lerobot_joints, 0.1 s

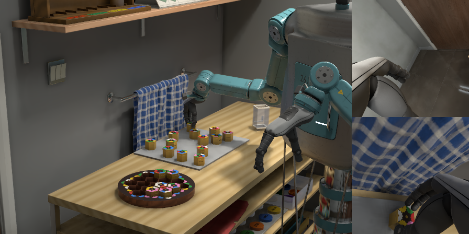R joints -16 26 58 84 5 -67 48, 125 -735 45, 0 0 -100, -14 -99 0, 39, tips 16 20 124, 21 74 125, 4 75 125. L joints 31 39 -26 139 30 -107 47, 413 216 258, 0 0 -100, -100 0 0, 96, tips 15 12 123, 21 -106 124, 4 -106 125. Torso joints 348. Base. Camera 1230 1255 767, -44 -85 -29, -89 46 0
{"right_j1.pos": -15.9, "right_j2.pos": 25.9, "right_j3.pos": 58.3, "right_j4.pos": 83.7, "right_j5.pos": 4.7, "right_j6.pos": -67.4, "right_j7.pos": 48.3, "right_grip.pos": 41, "right_thumb_x.pos": 15.6, "right_thumb_y.pos": 20.5, "right_thumb_z.pos": 124.1, "right_index_x.pos": 21.1, "right_index_y.pos": 74.3, "right_index_z.pos": 125.4, "right_middle_x.pos": 4.4, "right_middle_y.pos": 75.2, "right_middle_z.pos": 125.0, "left_j1.pos": 31.4, "left_j2.pos": 38.8, "left_j3.pos": -25.7, "left_j4.pos": 139.1, "left_j5.pos": 29.5, "left_j6.pos": -106.8, "left_j7.pos": 46.6, "left_grip.pos": 100, "left_thumb_x.pos": 15.2, "left_thumb_y.pos": 12.0, "left_thumb_z.pos": 123.1, "left_index_x.pos": 21.2, "left_index_y.pos": -105.7, "left_index_z.pos": 124.2, "left_middle_x.pos": 4.1, "left_middle_y.pos": -106.2, "left_middle_z.pos": 125.3, "t1.pos": 348.1, "forward.pos": 0.0, "left.pos": 0.0, "turn_left.pos": 0.0}

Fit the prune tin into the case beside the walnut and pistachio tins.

{"right_j1.pos": -15.8, "right_j2.pos": 25.9, "right_j3.pos": 57.6, "right_j4.pos": 82.6, "right_j5.pos": 4.4, "right_j6.pos": -66.3, "right_j7.pos": 49.0, "right_grip.pos": 32, "right_thumb_x.pos": 14.6, "right_thumb_y.pos": 24.5, "right_thumb_z.pos": 124.1, "right_index_x.pos": 21.1, "right_index_y.pos": 70.1, "right_index_z.pos": 125.4, "right_middle_x.pos": 4.4, "right_middle_y.pos": 70.3, "right_middle_z.pos": 125.0, "left_j1.pos": 31.4, "left_j2.pos": 38.8, "left_j3.pos": -25.7, "left_j4.pos": 139.0, "left_j5.pos": 29.5, "left_j6.pos": -106.7, "left_j7.pos": 46.5, "left_grip.pos": 100, "left_thumb_x.pos": 15.2, "left_thumb_y.pos": 12.0, "left_thumb_z.pos": 123.1, "left_index_x.pos": 21.2, "left_index_y.pos": -105.7, "left_index_z.pos": 124.2, "left_middle_x.pos": 4.1, "left_middle_y.pos": -106.2, "left_middle_z.pos": 125.3, "t1.pos": 348.4, "forward.pos": 0.1, "left.pos": -0.1, "turn_left.pos": 0.0}
